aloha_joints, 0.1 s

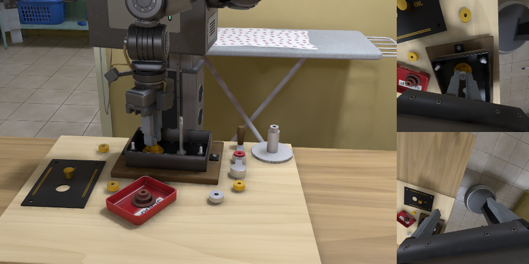R joints 144 23 -126 115 -59 40 -136, 456 -193 1138, 1 1 -100, -73 -68 -1, 110. L joints 109 20 -113 103 -70 13 67, 519 156 946, 1 0 -100, -97 26 -1, 16. Torso joints 710. Base. Camera 1326 458 1390, -87 -22 -45, -25 97 1
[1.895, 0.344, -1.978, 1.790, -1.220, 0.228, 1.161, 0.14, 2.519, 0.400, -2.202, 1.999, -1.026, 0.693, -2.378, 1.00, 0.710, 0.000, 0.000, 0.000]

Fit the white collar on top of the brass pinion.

[1.883, 0.344, -1.978, 1.780, -1.218, 0.229, 1.675, 0.00, 2.520, 0.398, -2.203, 1.993, -1.027, 0.698, -2.383, 1.00, 0.709, 0.000, 0.000, 0.000]
